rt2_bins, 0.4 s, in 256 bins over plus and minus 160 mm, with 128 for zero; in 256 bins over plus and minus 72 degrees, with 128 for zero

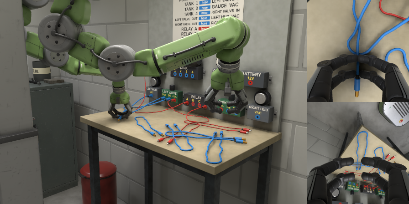R 407 -417 178, 33 24 -91, -58 82 0, 13, tips 18 -15 130, 18 14 130, -18 15 130, -18 -14 130. L 503 230 10, 23 21 -95, 66 -75 0, 0, tips 18 6 133, 18 -6 134, -18 -11 131, -18 11 131. Base. Camera -357 -888 395, 68 70 -21, 72 -70 0

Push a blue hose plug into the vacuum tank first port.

0 128 128 128 128 128 128 228 128 128 128 128 128 128 128 128 128 128 128 128 123 113 122 128 128 134 254 128 122 122 128 138 119 128 140 121 128 116 121 128 128 128
